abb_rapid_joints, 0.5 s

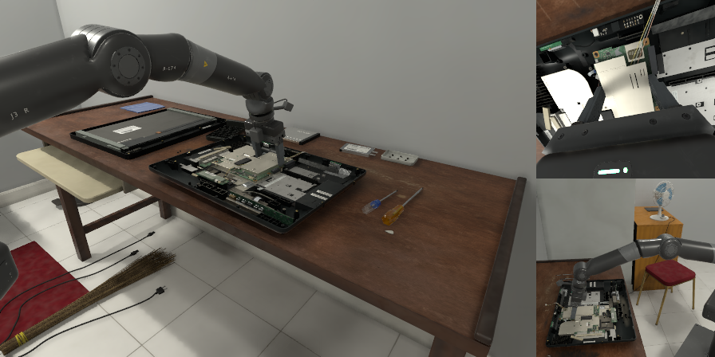R joints -45 71 5 39 -6 56 6, 643 615 32, 18 17 -97, 68 -74 0, 77. Camera 526 -313 414, 11 89 -44, 99 -12 0
MoveAbsJ [-44.6,71.3,5.1,38.5,-6.4,56.3,5.9], vmax, fine, tool0;
g_MoveTo 77.1;

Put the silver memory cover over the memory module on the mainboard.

MoveAbsJ [-44.6,71.4,5.1,38.4,-6.4,56.4,5.9], vmax, fine, tool0;
g_MoveTo 92.1;
